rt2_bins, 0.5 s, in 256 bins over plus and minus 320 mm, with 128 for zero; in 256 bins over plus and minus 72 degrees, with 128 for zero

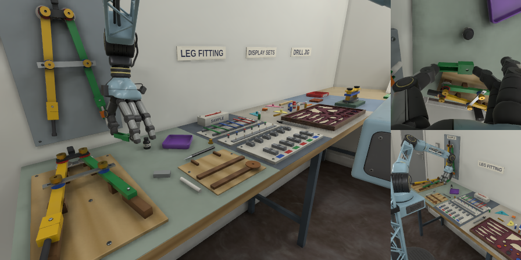R 772 295 82, -3 13 -99, -97 -23 0, 76, tips 0 -51 176, 30 106 170, 0 48 178, -30 106 171. Camera 134 533 297, 71 -62 -33, -67 -74 -4

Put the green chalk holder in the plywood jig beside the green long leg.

0 112 129 129 127 129 198 189 128 128 128 128 125 129 128 128 128 128 125 129
